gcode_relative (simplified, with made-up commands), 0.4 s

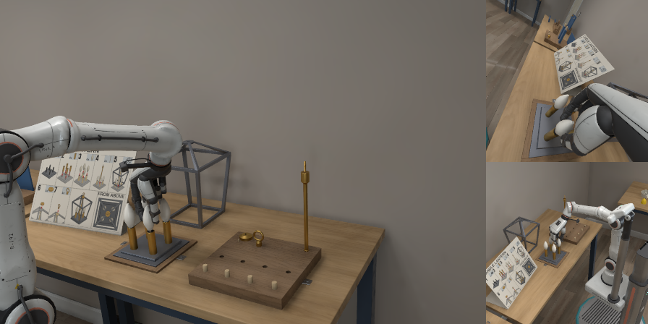R 503 130 111, -1 -1 -100, 24 97 -1, 11, tips 10 43 177, 32 87 178, 10 63 98, -14 58 89, -31 58 79. Base. Camera -231 -965 680, 69 65 -31, 67 -74 -6

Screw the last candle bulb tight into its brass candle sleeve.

G91 G1 X0.0 Y0.0 Z0.0 A0.0 B0.0 C0.0 S0.0
M100 (thumb) 3.9 -7.6 0.5
M100 (index) -5.2 8.2 2.0
